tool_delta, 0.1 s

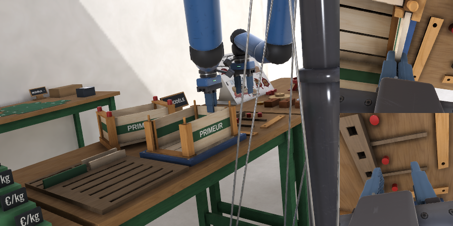R 289 259 1624, 0 100 0, 74 0 -67, 46. L 124 280 1417, 0 100 0, 67 0 74, 7. Base. Camera 383, -2 19 98, 99 13 0

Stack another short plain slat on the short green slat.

R500500500 L500500500500500500526 B500500500
